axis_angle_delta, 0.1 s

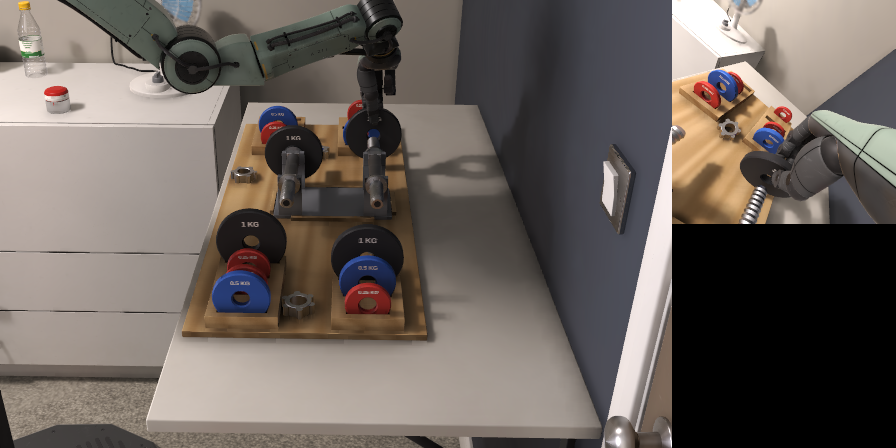R 744 -92 139, 7 -4 -100, 54 84 1, 8, tips 20 41 148, 30 68 150, 8 68 150, -14 52 68. Base. Camera -144 -1385 738, 46 75 -48, 85 -52 1

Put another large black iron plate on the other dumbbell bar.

position: -0.3 -0.5 -0.3; rotation: -0.93 -0.36 0.01 0.3; gripper: 0.0; thumb: 0.2 2.6 -1.0; index: -0.2 -1.4 -0.5; middle: -0.1 -1.3 -0.6; ring: 0.0 0.0 0.0
base: 0.0 0.0 0.0
